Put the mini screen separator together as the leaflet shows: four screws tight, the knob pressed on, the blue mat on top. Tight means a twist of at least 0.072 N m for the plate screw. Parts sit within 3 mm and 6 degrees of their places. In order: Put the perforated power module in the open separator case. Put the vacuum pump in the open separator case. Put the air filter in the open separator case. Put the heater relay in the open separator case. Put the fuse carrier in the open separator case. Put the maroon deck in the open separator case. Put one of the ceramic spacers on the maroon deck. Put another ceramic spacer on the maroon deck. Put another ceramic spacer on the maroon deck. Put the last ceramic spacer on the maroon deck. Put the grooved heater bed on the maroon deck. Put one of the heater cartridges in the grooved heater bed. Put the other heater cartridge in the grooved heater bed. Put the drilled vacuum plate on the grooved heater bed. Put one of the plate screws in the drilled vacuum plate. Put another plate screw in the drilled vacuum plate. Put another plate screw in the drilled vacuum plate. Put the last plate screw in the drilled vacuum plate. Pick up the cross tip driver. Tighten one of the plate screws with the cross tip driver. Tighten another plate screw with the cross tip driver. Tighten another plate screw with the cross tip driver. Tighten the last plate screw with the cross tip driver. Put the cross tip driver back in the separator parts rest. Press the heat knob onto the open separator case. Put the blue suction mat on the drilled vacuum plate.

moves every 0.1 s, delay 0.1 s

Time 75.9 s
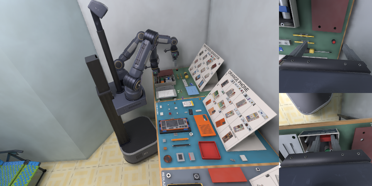C534 R510679553500600501505499600033e507560502 L565660590500600500506500600110e489579594

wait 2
R500500499
R500502499
R499504499
R499504499
R499499500
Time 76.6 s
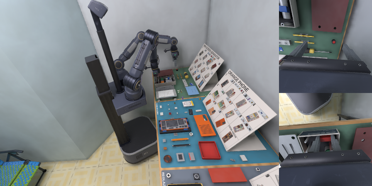C534 R510680553500600500505500600033e507561503 L565660590500600500506500600110e489579594

R499499500
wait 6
R500500499
hold
hold
R499501500
R499503500
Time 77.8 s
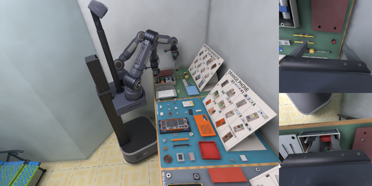C534 R510680553500600500505500600033e508561503 L565660590500600500506500600110e489579594

R499504500
R499503500
R499502500
R499501500
hold
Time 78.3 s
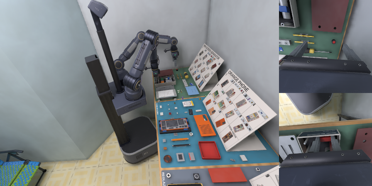C534 R510682553500600500505500600033e508562504 L565660590500600500506500600110e489579594

R499501500500500500500
hold
hold
Le502498491
Le503496485
Le503496484
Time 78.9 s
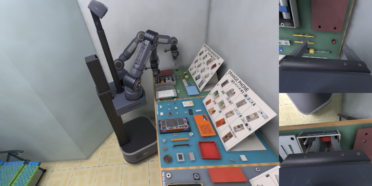C534 R510682553500600500505500600033e508562504 L565660590500600500505500600110e490578591

hold
hold
hold
R499499500
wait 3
R499500500500500500510 L492501500500500500462
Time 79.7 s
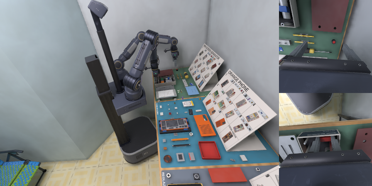C534 R510682553500600500505500600033e508562504 L565660590500600500506500600110e490577589

R499500500500500500505 L484503501
L469506502
R499498500 L457509503
R499492500 L446512503
R499483499 L440514503
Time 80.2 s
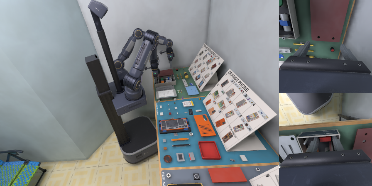C534 R510681553500600500505500600038e508562504 L551664592500600500506500600087e483570592

R500467499 L438514504
R501455500 L437514504
R506457505 L437514503
R514469511 L438514503
R528484522 L445514504
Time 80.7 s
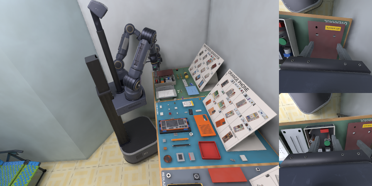C534 R513663555500600500505500600038e504555494 L516672594500600500505500600072e463556597

R541494532 L454514503
R549499538 L470511502
R550500538e523530528 L487505500
R551500539e522534530
R553500540e520538533
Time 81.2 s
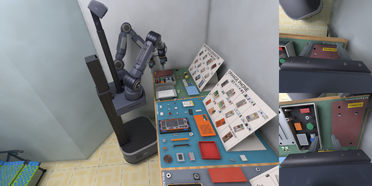C534 R537661573499600500505501600038e514568507 L503677596500600500506500600072e458554598

R549500538e515540534
R546500536e512545536
R540504531
R533509526
R523520518
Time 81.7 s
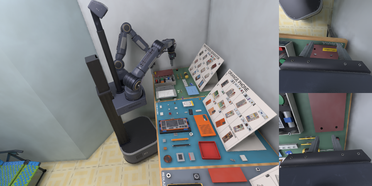C534 R560663590499600499505501600038e520591524 L503677596500600500506500600072e457554598

R510532509
R503533502
R500526500
R500514499
hold
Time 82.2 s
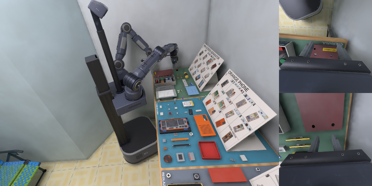C534 R563676593500600500505500600038e521600528 L503676596500600500506500600072e457554598

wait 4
R500499498
hold
hold
hold
R499500498500500500534 L499501499
R499502498 L499503499
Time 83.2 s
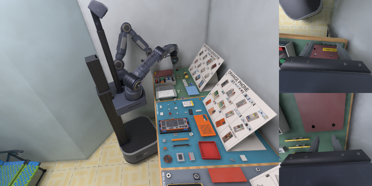C534 R563677593500600500505500600038e522601528 L503677596500600500506500600072e458554598

R500505497 L500506498
R500508497 L500508497
R500511497 L500510497
R499512497 L499511498
R499512498 L500512498
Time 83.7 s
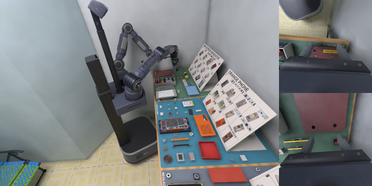C534 R564681592500600500505500600072e522602528 L503681595500600500506500600072e462556598

R499512498 L500512498
R498512499 L501512499
R497510499 L502510499
R494506499 L505506499
R491502499 L507501499
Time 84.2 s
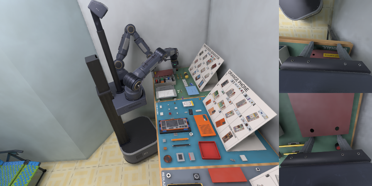C534 R563687591500600500505500600072e523604528 L504687595500600500506500600072e467559598

R492499499 L506499499
R491499500500500500500 L507499499
hold
hold
hold
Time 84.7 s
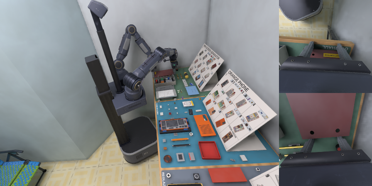C534 R562687591502600500506500600072e522602528 L505687595498600500506500600072e468560598

R491496501 L508494499
R491489501 L507488499
R491478501 L507476499
R490469500 L507467498
R491461499 L507459497
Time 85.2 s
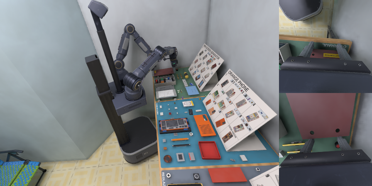C534 R562679591502600500506500600072e522598527 L505680595498600500506500600072e462556598

R491461496 L507458494
R490468486 L507465485
R489478475e505472474 L506476473
R488488465 L505486463
R488496460 L505493458
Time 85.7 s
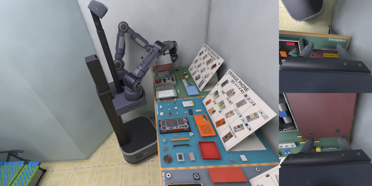C534 R561666582503600500506500600072e522585516 L504666585497600500506500600072e453550594

R488499457 L505496455
R488499457 L505497454
R488499456 L504497454
R487500457 L504497455
R488500457 L504498455
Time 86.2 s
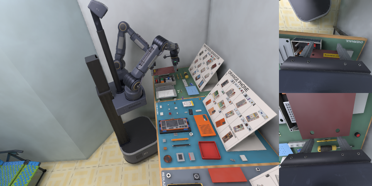C534 R560666560503600501506499600072e522572499 L502666563497600500506500600072e456549585

R488502459 L505499456
R489507468 L505504466
R489513479 L506510477
R490514491 L507511489
R490512497 L507509495
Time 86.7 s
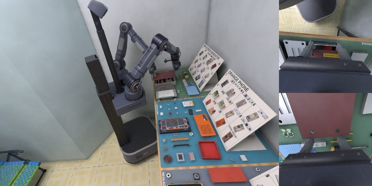C534 R558670545503600501506499600072e521568490 L501670549497600500506500600072e462550576

R490506500 L507503498
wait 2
R491500501
hold
R491502501499500503500 L508498499
R491503500498500504500 L508498499499500498500
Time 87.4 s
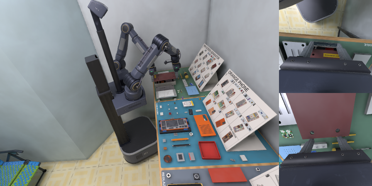C534 R558672545502600501506499600072e522569490 L501672549497600500506500600072e463551576

R491503501 L508499499
R491502501
R490502501 L507499499
R490502501 L507499499
R491502501 L507500499
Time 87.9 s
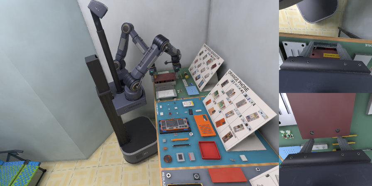C534 R558673545501600500506500600072e522570491 L501673549497600499506501600072e464551576

R491503501 L508500499
hold
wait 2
R490502502 L507497499
R490502503499499502500 L507496500500499497500
hold
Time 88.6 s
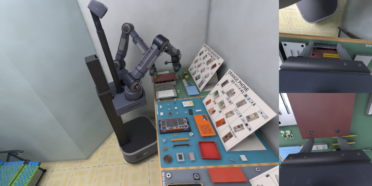C534 R558673545501600499506500600072e522570491 L501673549497600499506501600072e464552576

hold
R491500501
L508497499
hold
R491500500 L508497498
L507497498
hold
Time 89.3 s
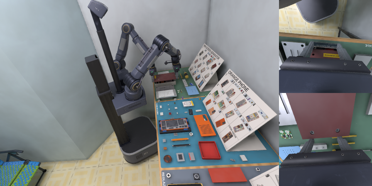C534 R559673545501600499506501600072e523570491 L501673549497600499506501600072e464552576

R490499501 L506497499
R490500502 L506497500
hold
R491501502 L508498500
L508498499
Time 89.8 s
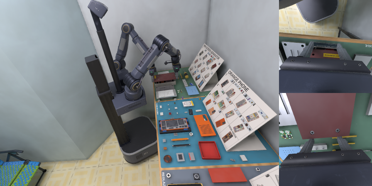C534 R558673545501600499506501600072e523570491 L501673549497600499505501600072e464552576

hold
hold
R491502501 L507499499
R491504501 L507501499
R491507501 L507504499
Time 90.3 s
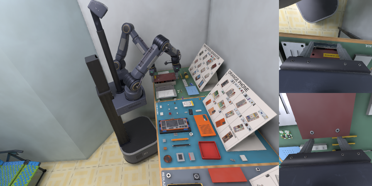C534 R558674545501600499506501600072e523570491 L501674549497600499505501600072e465552576

R491509501 L507507499
R491511501 L507509499
R491511501 L507509499
R491508501 L507506499
R491506501 L507502499
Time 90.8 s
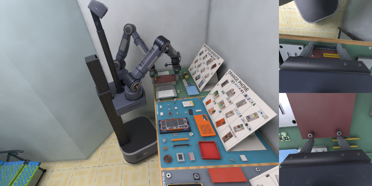C534 R558679545501600499506501600072e524573493 L501679549497600499505501600072e469554573

L508499499
hold
hold
R497501500 L501498499
R503501500 L496498499
R504500500 L495498500
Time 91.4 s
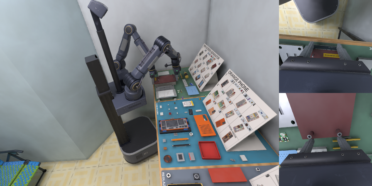C534 R558680545500600499505501600072e525574493 L501679549498600499505501600072e468554573

L496499501
L498499500500500500500
hold
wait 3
R499500500
R499500501
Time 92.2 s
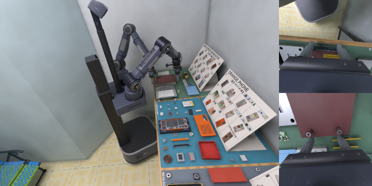C534 R560680545499600499505501600072e526574494 L500679549499600499505501600072e468553573

hold
hold
hold
R499491500500500500462e501500495 L500491499
R499483499e498495492 L500481498
R499474496 L502466493
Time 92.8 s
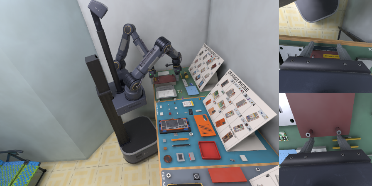C534 R560678546499600499505501600072e525574492 L500677548499600499505501600072e465552574

R498471490500501500500 L504457489501500499500
R497478476500504500500 L504462488
R496488460500506500500 L504474490
R496496447500508500500 L502488494500500500500
R495498439500510500500
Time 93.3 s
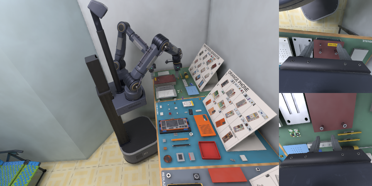C534 R558669536499600499510501599034e521567484 L502661544500600500505500600072e456548576

R494499435500511500500
R494499433500511500500
R494499434500510500500
R494499434500510500500
R494500436500510500500
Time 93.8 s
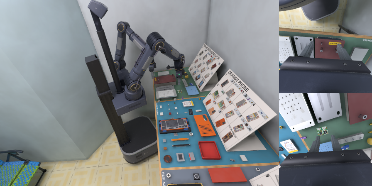C534 R556668503499600500528500596034e511558465 L502660543500600500505500600072e455548576

R495500434500511500500
R495499436499510500500
R494499436499510500500
R494499435500510500500
R494499435500510500500
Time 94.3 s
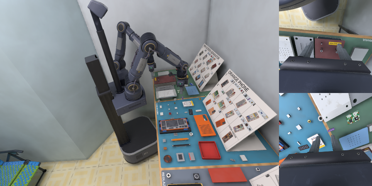C534 R553668470499600500545500589034e500554452 L502660543500600500505500600072e455548576

R494499435499510500500
R494499435499511500500
R494499434500511499500e493504484
R494499436500510499500e496506484
R494499434499510500500e500507485
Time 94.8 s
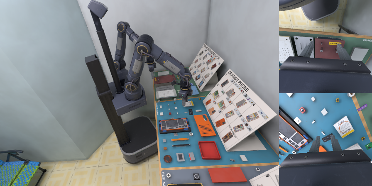C534 R549668433500600501562500578034e494555442 L502660543500600500505500600072e455548576

R495499436499510500500
R494499436499511500500
R494499435500511500500
R494501440500510500500
R495505449499508499500
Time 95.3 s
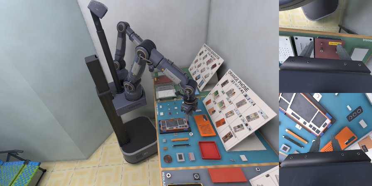C534 R546668399499600501576500565034e497562434 L502660543500600500505500600072e455548576

R496513467499505499500
R498520482
R499522494
R499519499
R499510501
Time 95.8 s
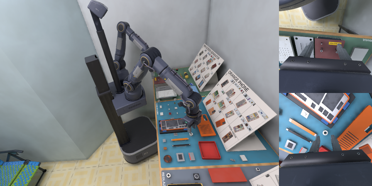C534 R545677386500600500580500560034e501568428 L502660543500600500505500600072e455548576

R499502501500501500500
hold
R499499501
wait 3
R498499501
hold
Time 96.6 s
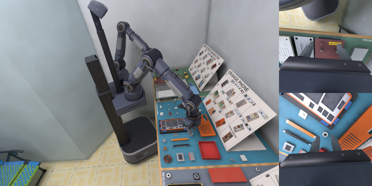C534 R545679387500600500580500560034e502569428 L502660543500600500505500600072e455548576

hold
hold
R499502501
R499507501
R498514501
R498517501
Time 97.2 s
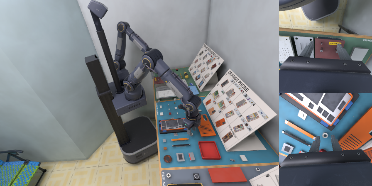C534 R545681387500600500580500560034e502569427 L502660543500600500505500600072e455548576

R498515500
R499510500
R499504500
hold
R499499501
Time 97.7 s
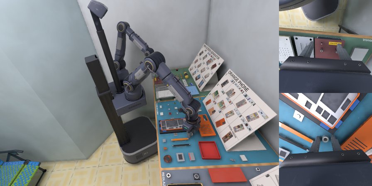C534 R544687387500600500580500560034e504573426 L502660543500600500505500600072e455548576

hold
R499499501500500500466
hold
hold
R499499500
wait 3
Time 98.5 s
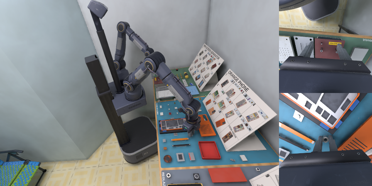C534 R544687387500600500580500560019e504573426 L502660543500600500505500600072e455548576

hold
R499492501
R499484503500499500500
R499474509500498500500
R499469518500497500500
R500473533500495500500
R500481547500492500500
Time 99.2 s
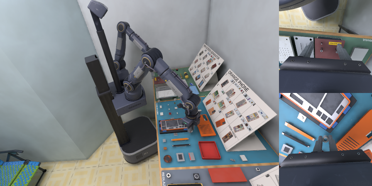C534 R544678390500600500579500562019e501567430 L502660543500600500505500600072e455548576

R500488558500490500500
R501492564500490500500
R501494566500489500500
R500494566500489500500
R500494565501489500500
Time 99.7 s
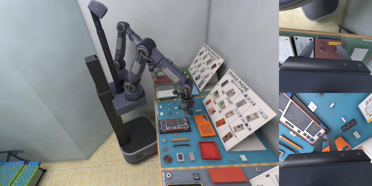C534 R546672423500600499566500575019e495556442 L502660543500600500505500600072e455548576

R500494564501490500500e496493510
R501494565500489500500e499495509
R501494564500489500500
R501494567501489500500
R500494565501490500500
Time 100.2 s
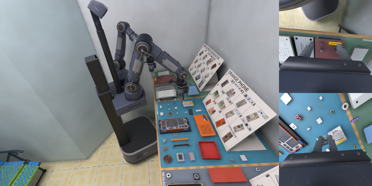C534 R547669456500600499550501587019e495553448 L502660543500600500505500600072e456548576

R500494565500490500500
R500494565500489500500
R501494565500489500500
R500494565501489500500
R501494566501489500500
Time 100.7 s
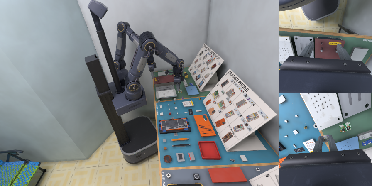C534 R549667489500600499533501594019e503554459 L502660543500600500505500600072e456547576

R500494565501489500500
R500495565500489500500
R500495565500489499500
R501494562500490499500
R500494554501491500500
